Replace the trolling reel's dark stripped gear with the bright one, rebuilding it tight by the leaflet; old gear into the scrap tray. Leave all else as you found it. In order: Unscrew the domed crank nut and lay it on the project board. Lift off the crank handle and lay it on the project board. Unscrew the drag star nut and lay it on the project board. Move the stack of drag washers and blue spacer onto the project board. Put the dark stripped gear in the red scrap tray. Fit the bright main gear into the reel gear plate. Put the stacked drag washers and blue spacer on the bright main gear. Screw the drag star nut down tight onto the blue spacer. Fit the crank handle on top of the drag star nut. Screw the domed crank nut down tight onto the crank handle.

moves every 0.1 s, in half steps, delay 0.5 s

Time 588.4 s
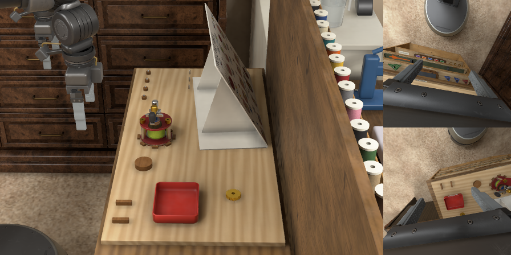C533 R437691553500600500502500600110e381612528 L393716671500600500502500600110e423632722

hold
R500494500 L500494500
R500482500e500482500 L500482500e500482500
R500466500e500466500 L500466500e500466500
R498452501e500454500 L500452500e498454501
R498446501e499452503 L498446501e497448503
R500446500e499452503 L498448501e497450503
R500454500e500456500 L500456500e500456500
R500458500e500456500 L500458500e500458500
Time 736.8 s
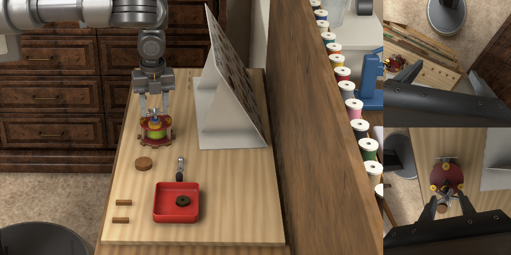C533 R471735624500600500600500496048e466634571 L415694692500600500478500597110e430609749

R500500500500628500500
R500500500498628501500
R500500500500626500500
R500500500500626500500e500506500
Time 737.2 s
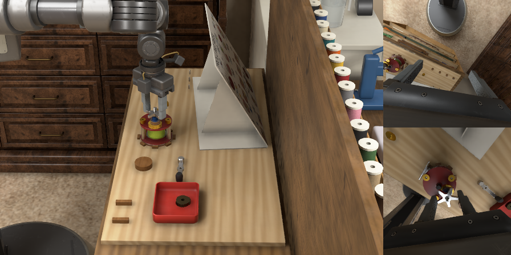C533 R471735624500600500559500420048e466637570 L415694692500600500478500597110e431609749

R500500500500626500500
R500500500500626500500
R500500500500628500500e499508498
R500500500500628500500e501490502
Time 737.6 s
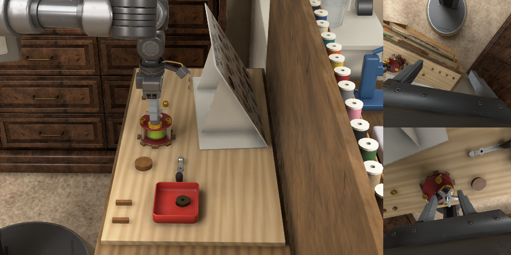C533 R471735624500600500475500403048e466640569 L415694692500600500478500597110e430609749

R500500500500626500500
R500500500500628500500e500504500
R500500500500626500500
R500500500500628500500
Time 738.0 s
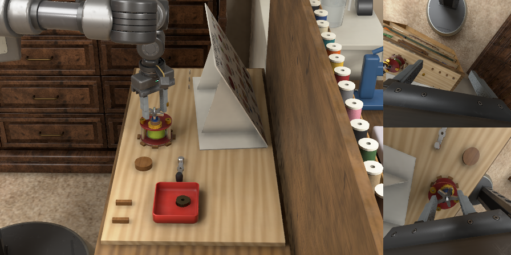C533 R471735624500600500409500459048e466641569 L415694692500600500478500597110e430609749

R500500500500626500500e500508496
R500500500500600500500
R500500500500554500500
hold
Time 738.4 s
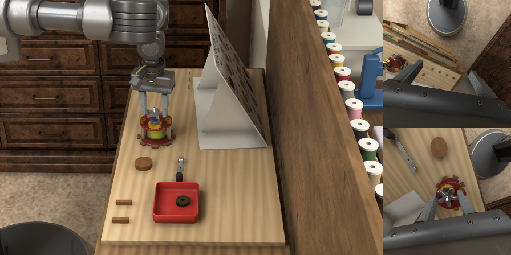C533 R471735624500600500411500545048e466642569 L415694692500600500478500597110e430609749

hold
hold
R500500500500500500510
R500500500500500500507
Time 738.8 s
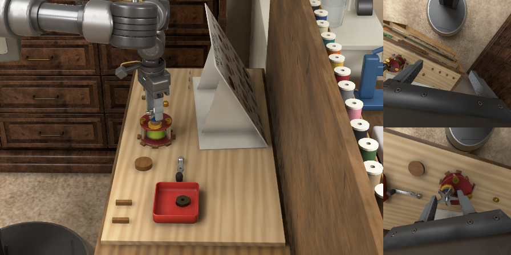C533 R471735624500600500467500594048e466643568 L415694692500600500478500597110e431609749

hold
hold
R498498501500482500500
R498498501500448500500
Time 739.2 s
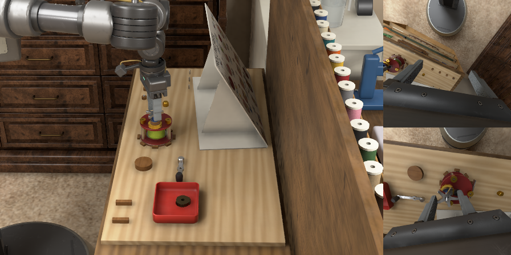C533 R471735624500600500469500595049e466643568 L415694692500600500478500597110e431609749

R500500500500416500500
R500500500500392500500e501486502
R500500500500382500500
R498500501500378500500
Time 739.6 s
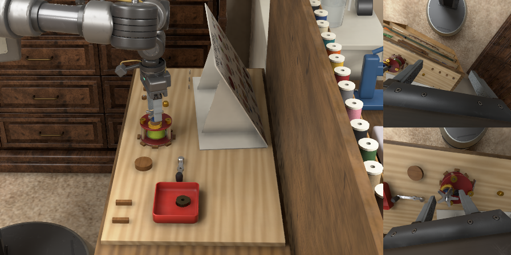C533 R471735623500600500465500594055e466643568 L415694692500600500478500597110e431609749

R498500501500376500500e501490506
R500500500500376500500
R500498500500376500500
R500500500500376500500e501486506
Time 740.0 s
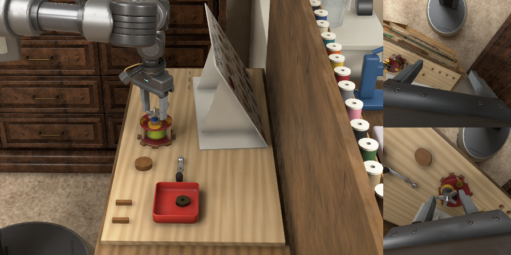C533 R471735624500600500413500550055e466641569 L415694692500600500478500597110e430609749

R500500500500376500500
R500500500500376500500
R500498500500376500500e501484506
R500498500500376500500
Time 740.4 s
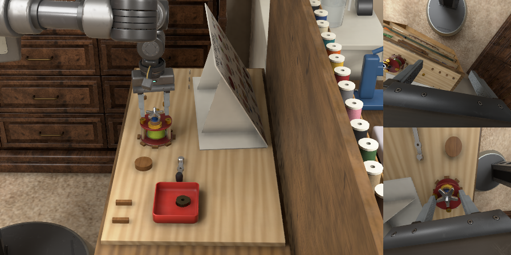C533 R471735623500600500406500466055e466639569 L415694692500600500478500597110e430609749

R500500500500376500500
R498500501500376500500e501486506
R500500500500376500500
R500498500500376500500
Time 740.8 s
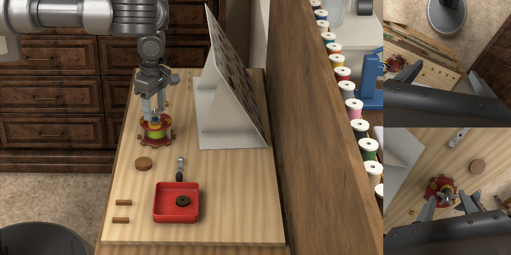C533 R471735624500600500465500406055e466637571 L415694692500600500478500597110e430609749

R500500500500376500500e500486504
R500500500500376500500
R500500500500376500500
R500500500500376500500e499504494
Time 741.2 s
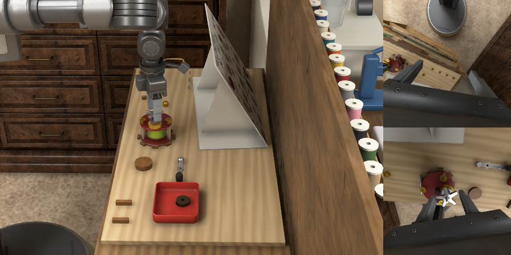C533 R471735624500600500550500413055e466633572 L415694692500600500478500597110e430609749

R500500500500376500500
R500500500500376500500
R500498500500376500500
R498500501500378500500e500482509
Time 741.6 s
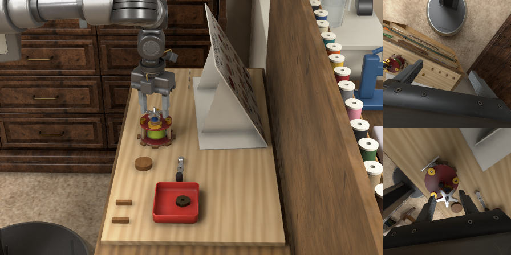C533 R471735624500600500598500482055e466631573 L415694692500600500478500597110e430609749

R498500501500396500500
R500500500500428500500
R500500500501462502487
R501500497500484500500
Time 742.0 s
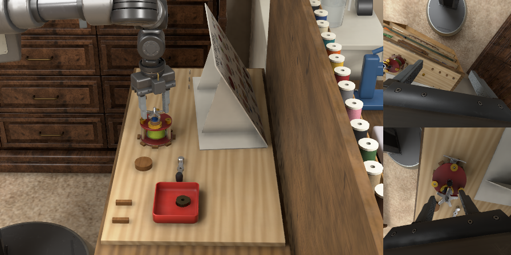C533 R471735623500600500577500564055e466631573 L415694692500600500478500597110e430609749

hold
hold
hold
hold
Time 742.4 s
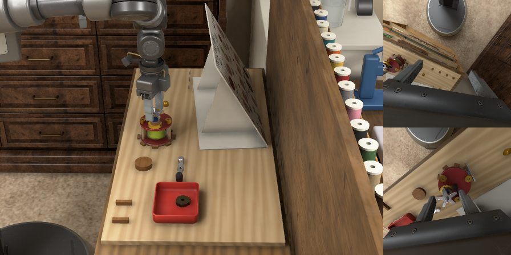C533 R471735624500600500532500595055e466629575 L415694692500600500478500597110e430609749

R500500500500520500492
R498500501500554500500
R498500501500586500500
R500500500500610500500
R500500500500620500500e501512497
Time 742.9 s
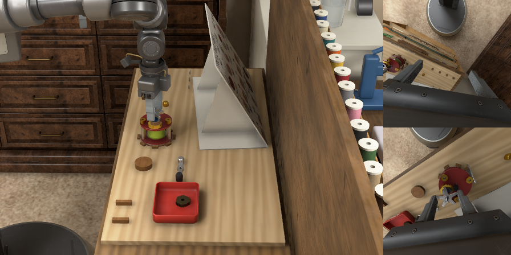C533 R471735624500600500530500595048e466629574 L415694692500600500478500597110e430609749

R498500501500626500500
R500500500500626500500
R500500500501626502500
R500500500500628500500e499510494
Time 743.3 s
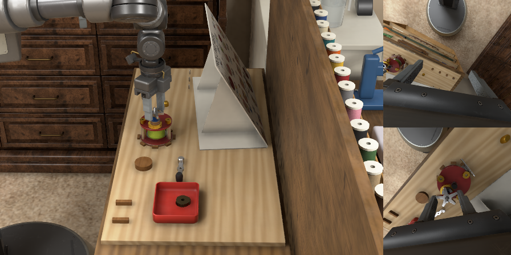C533 R471735623500600500567500574048e466631573 L415694692500600500478500597110e430609749

R498500501500626500500
R498500501500626500500
R500500500500628500500
R500500500500628500500e500510496
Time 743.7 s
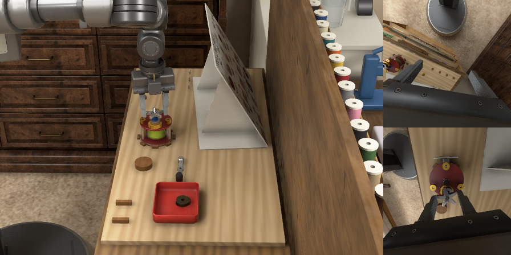C533 R471735623500600500600500496048e466634572 L415694692500600500478500597110e431609749

R500500500500628500500
R500500500500626500500
R500500500500626500500
R500500500500626500500e499510498
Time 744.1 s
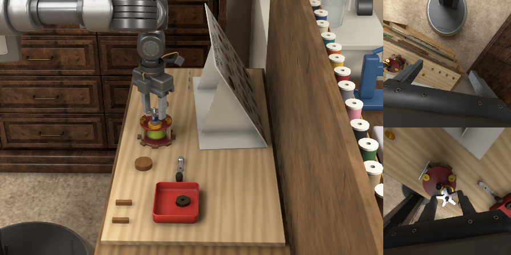C533 R471735623500600500560500420048e466637571 L415694692500600500478500597110e430609749

R500500500500626500500
R500500500500628500500
R500500500500628500500e498512496
R500500500500626500500e500496500
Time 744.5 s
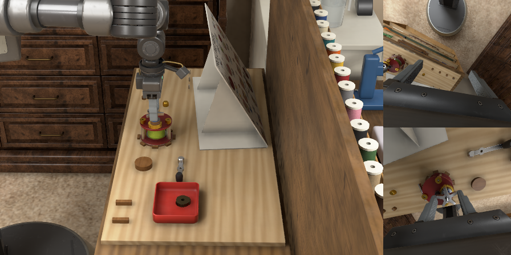C533 R471735623500600500475500403048e466640569 L415694692500600500478500597110e431609749

R500500500500626500500e501488506
R500500500500626500500
R500500500500628500500
R500500500500626500500e499508498
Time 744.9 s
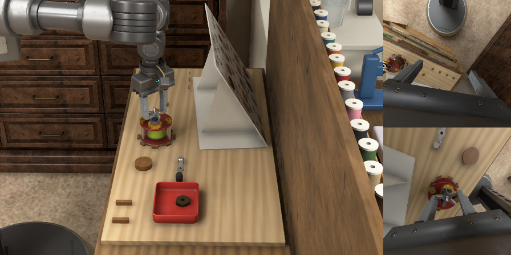C533 R471735624500600500409500459048e466642568 L415694692500600500478500597110e430609749

R500500500500626500500
R500500500500602500500
R500500500500554500500
hold
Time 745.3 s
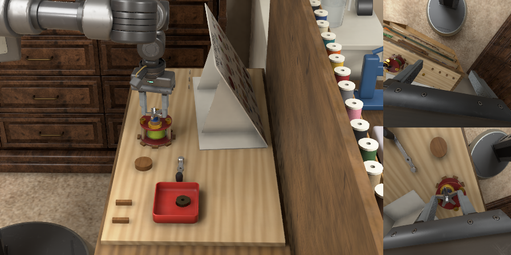C533 R471735624500600500411500545048e466642568 L415694692500600500478500597110e431609749

hold
hold
R500500500500500500510
R500500500500500500507
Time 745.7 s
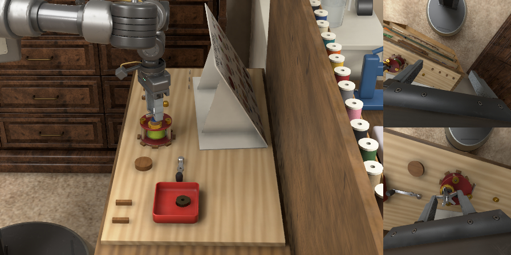C533 R471735624500600500467500594048e466643568 L415694692500600500478500597110e430609749

hold
hold
R498500501500482500500
R498500501500448500500
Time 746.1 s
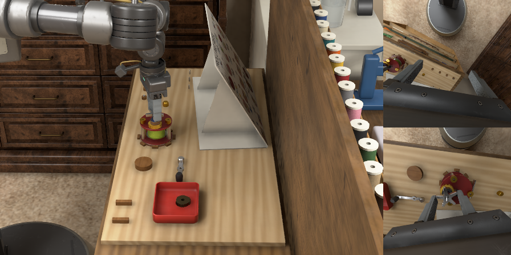C533 R471735624500600500469500595048e466643568 L415694692500600500478500597110e430609749

R500498500500416500500e501488506
R500498500500392500500
R500500500500382500500
R500500500500376500500e501484508
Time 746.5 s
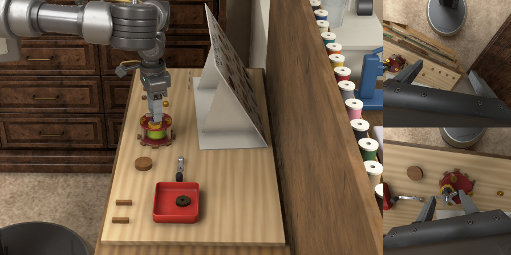C533 R471735624500600500465500594055e466643568 L415694692500600500478500597110e430609749

R500500500500376500500
R500498500500376500500
R498500501500376500500
R500500500500376500500e501484508
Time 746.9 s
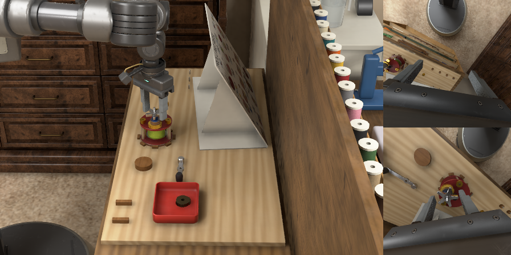C533 R471735624500600500413500550055e466642568 L415694692500600500478500597110e430609749

R500500500500376500500
R500498500502376499500
R498500501502376499500
R500500500500374500500e501486506
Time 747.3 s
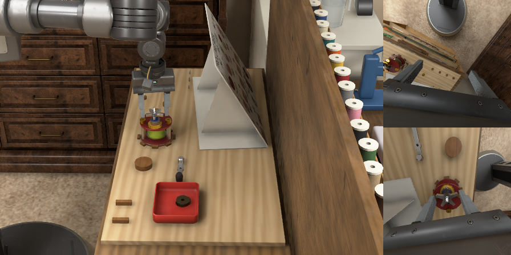C533 R471735624499600500406500466055e466639570 L415694692500600500478500597110e431609749

R500500500500376500500
R500498500500376500500
R500498500500376500500e501484506
R500500500500376500500
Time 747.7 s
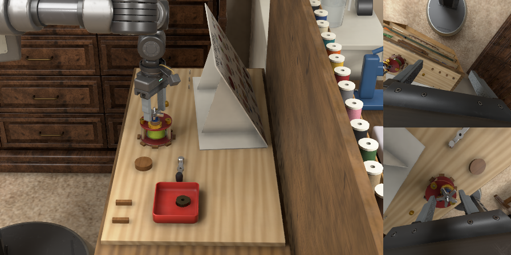C533 R471735624500600500466500406055e466636571 L415694692500600500478500597110e431609749

R500500500502376499500
R500500500502376499500
R500500500500376500500e500500500
R500500500500376500500
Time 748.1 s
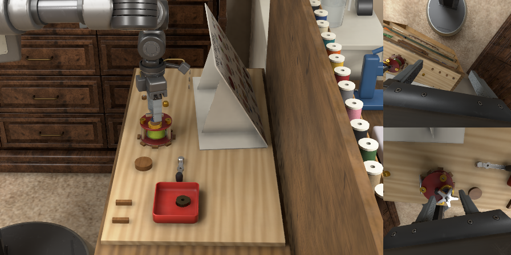C533 R471735624500600500550500413055e466634572 L415694692500600500478500597110e430609749

R500500500500376500500
R500498500500376500500
R498500501500376500500e500508496
R498500501500376500500
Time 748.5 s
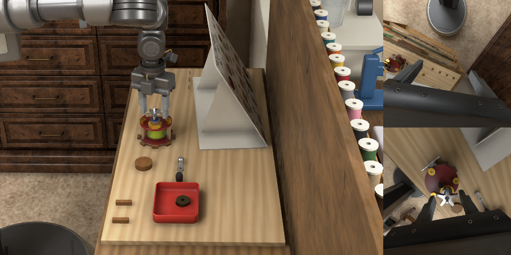C533 R471735624500600500598500482055e466632573 L415694692500600500478500597110e431609749

R499500498500396500500
R502498499500428500500
R500500500500462500487
R500500500500484500500
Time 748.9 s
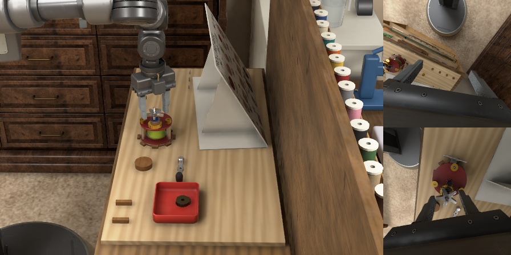C533 R471735624500600500577500564055e466632573 L415694692500600500478500597110e430609749

R500500500500496500500
hold
R500500500500520500500
R500500500500552500492
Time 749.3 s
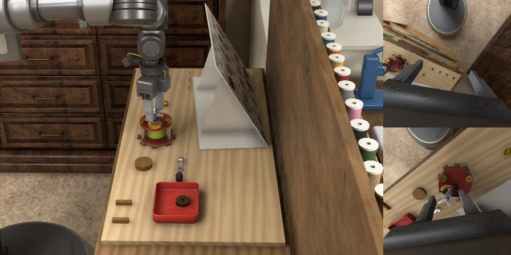C533 R471735624500600500532500595055e466632573 L415694692500600500478500597110e430609749

R500500500500586500500
R500500500500610500500e500510496
R500500500500622500500
R500500500500626500500
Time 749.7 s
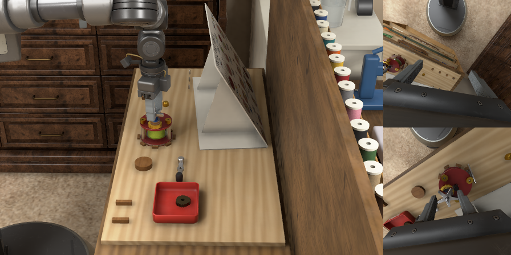C533 R471735623500600500534500594048e466632573 L415694692500600500478500597110e430609749

R500500500500628500500e499510494
R500500500500628500500
R500500500500626500500
R500500500500626500500
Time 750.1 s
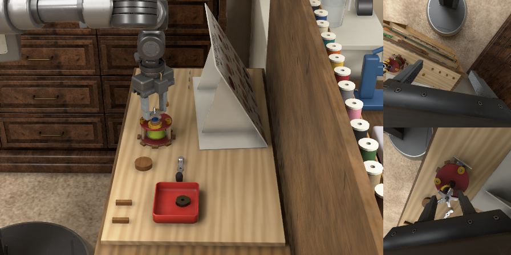C533 R471735623500600500587500549048e466634572 L415694692500600500478500597110e431609749

R500500500500626500500
R500500500500626500500e499512498
R500500500500628500500
R500500500500626500500
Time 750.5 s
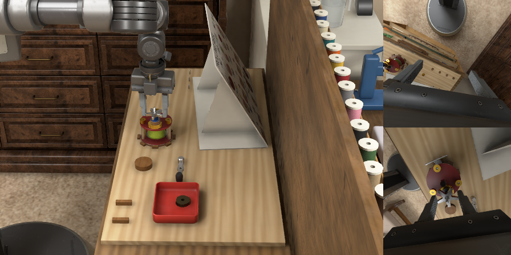C533 R471735624500600500593500463048e466637570 L415694692500600500478500597110e431609749

R500500500500628500500e499512498
R500500500500628500500
R500500500500626500500
R500500500500626500500e500496504
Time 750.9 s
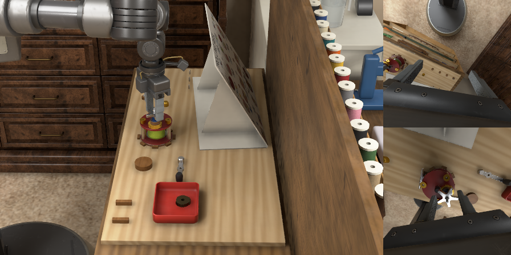C533 R471735624500600500530500405048e466640569 L414694692500600500478500597110e430609749

R500500500500628500500e501482508
R500500500500626500500
R500500500500628500500
R500500500500626500500e499510498
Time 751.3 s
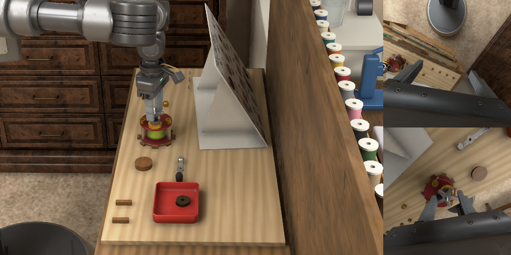C533 R471735624500600500445500417048e466643568 L415694692500600500478500597110e430609749

R500500500500626500500e501492502
R500500500500626500500e501488502
R500500500500628500500
R500500500500626500500
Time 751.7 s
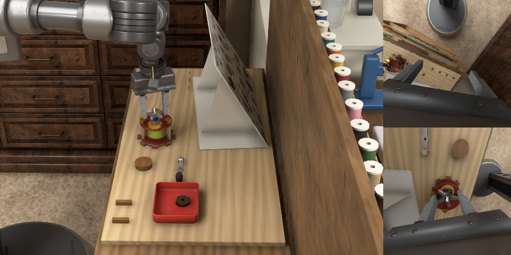C533 R471736624500600500400500491048e466642569 L415694692500600500478500597110e431609749

R500500500500600500500
R500500500500554500500
hold
hold
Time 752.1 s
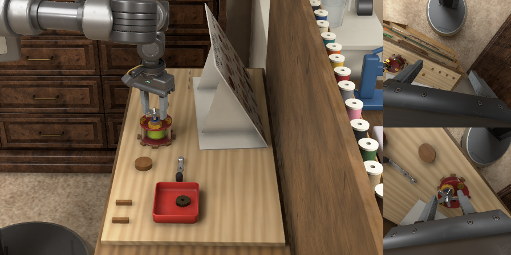C533 R471736623500600500431500572048e466641569 L414694692500600500478500597110e430609749

hold
R500500500500500500510
R500500500500500500507
hold
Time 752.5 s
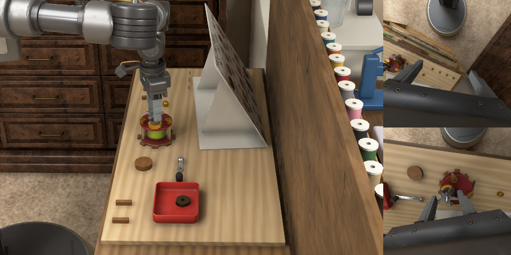C533 R471736623500600500469500595048e466643568 L415694692500600500478500597110e430609749

hold
R498500501500494500500e501492502
R498500501500466500500e501492502
R500500500500434500500
R500498500500406500500
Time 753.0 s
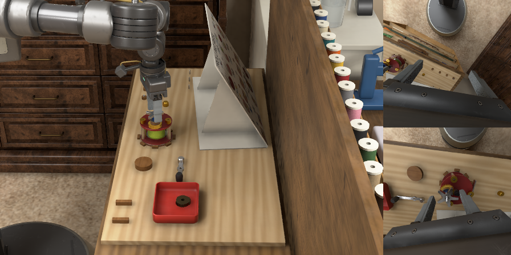C533 R471736623500600500469500595058e466643568 L415694692500600500478500597110e430609749

R500498500500390500500e501486506
R500500500500382500500
R500500500500382500500
R500500500500382500500e501484508
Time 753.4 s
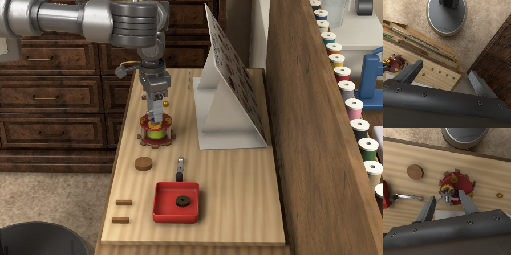C533 R471736624500600500455500589055e466642569 L415694692500600500478500597110e430609749

R500500500500380500500
R501500502500380500500
R498500501500382500500
R500498500500382500500e501486506
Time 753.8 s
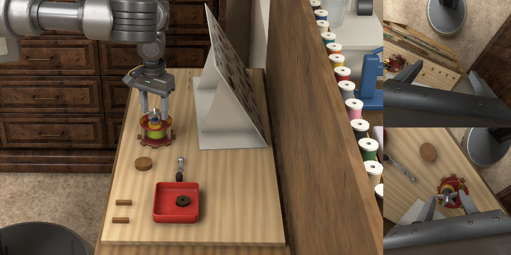C533 R471736624500600500406500533055e466640569 L415694692500600500478500597110e430609749

R499500498500380500500
R500500500500380500500
R498500501500382500500e501486506
R500498500500382500500
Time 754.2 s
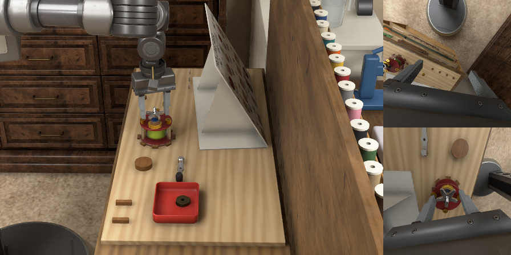C533 R471736624500600500412500452055e466638571 L415694692500600500478500597110e431609749

R500498500500380500500
R500500500500380500500e500484504
R498500501500388500500
R498500501500416500500
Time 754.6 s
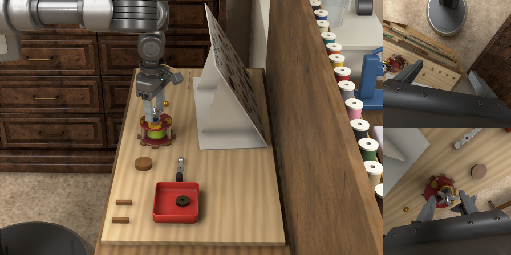C533 R471736624500600500477500403055e466635572 L415694692500600500478500597110e431609749

R500500500500448500482
R500500500500476500500
hold
hold
